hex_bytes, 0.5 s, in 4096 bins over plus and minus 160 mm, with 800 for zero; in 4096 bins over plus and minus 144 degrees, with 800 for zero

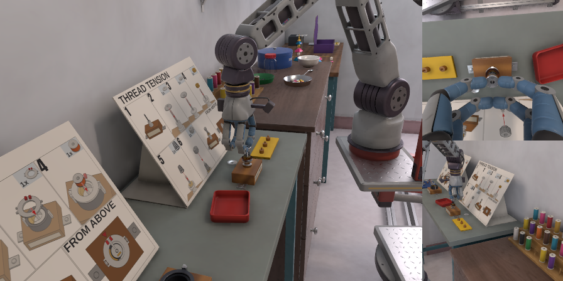R 48 407 829, 0 100 0, -39 0 -92, 16, tips 18 -16 130, 18 16 130, -18 6 128, -18 -6 128. Base. Camera 484, -3 41 91, 100 7 0

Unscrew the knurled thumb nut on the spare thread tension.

8688C37FE8027FF4BCFDC800800800800800800800800800800800800800800800
